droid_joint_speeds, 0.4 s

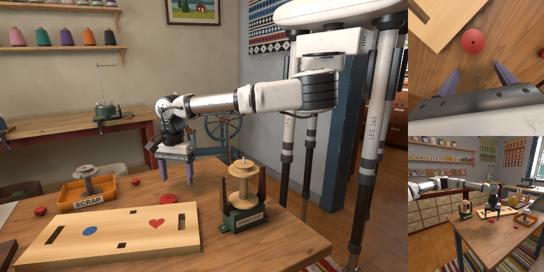R joints -22 94 97 93 87 83 -94, 740 -224 58, 0 0 -100, 40 -92 0, 79. Torso joints 642. Base. Camera 1096 280 385, -66 -69 -30, -71 70 -5

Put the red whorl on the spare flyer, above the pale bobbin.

[0.05, -0.01, 0.02, -0.28, -0.04, 0.00, -0.61, 0.28, 0.000, 0.000, 0.000, 0.000]
